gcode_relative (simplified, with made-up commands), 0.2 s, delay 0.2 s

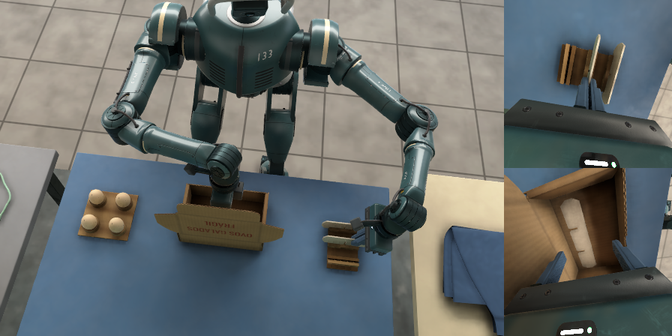R 497 3 85, 12 -1 -99, -99 3 -12, 87. L 530 348 56, 0 -32 -95, -100 0 0, 2. Base. Camera 959 85 1189, -47 -2 -88, -11 99 4

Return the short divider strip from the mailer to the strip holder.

T2 G91 G1 X0.0 Y0.0 Z-2.4 A0.0 B0.0 C0.0 S3.9
